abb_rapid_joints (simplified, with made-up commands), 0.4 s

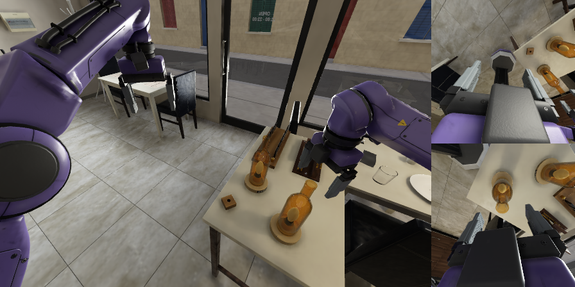R joints 152 78 56 121 62 136 75, 375 -331 309, 0 0 -100, 99 10 0, 94. L joints 136 -8 27 28 39 -139 74, 578 91 455, 0 0 -100, 0 -100 0, 94. Torso joints 789. Base. Camera 135 -13 657, 77 -13 -62, -16 -99 0
T_ROB_R: MoveAbsJ [151.8,78.3,55.7,121.0,62.0,136.5,75.3], v10, fine, tool0;
T_ROB_R: g_MoveTo 93.9;
T_ROB_L: MoveAbsJ [135.8,-8.1,27.1,27.6,39.5,-139.3,74.0], v10, fine, tool0;
T_ROB_L: g_MoveTo 94.0;
Set_torso [788.7];
Set_base [0.0,0.0,0.0];

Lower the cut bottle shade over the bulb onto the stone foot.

T_ROB_R: MoveAbsJ [160.2,78.5,48.8,108.9,50.4,148.2,53.6], v200, fine, tool0;
T_ROB_L: MoveAbsJ [135.9,-8.0,27.1,27.8,39.4,-139.2,73.9], v10, fine, tool0;
